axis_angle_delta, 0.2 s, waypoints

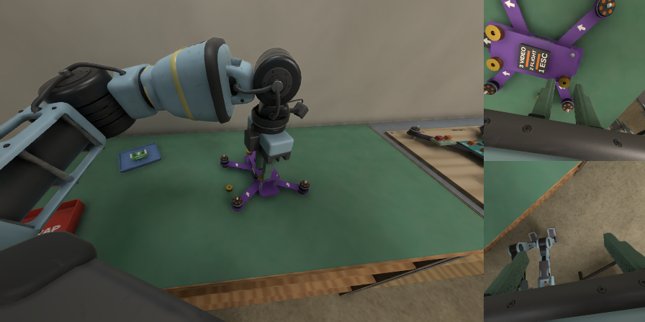R 365 -339 205, 0 0 -100, 0 -100 0, 110. L 491 66 96, -1 0 -100, -79 -62 1, 27. Base. Head 19 44. Camera 217 27 383, 68 24 -69, 33 -95 0

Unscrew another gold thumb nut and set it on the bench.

right position: 0.0 0.0 0.0
left position: 0.0 0.0 -1.2; rotation: 0.03 -0.38 0.92 0.1
base: 0.0 0.0 0.0
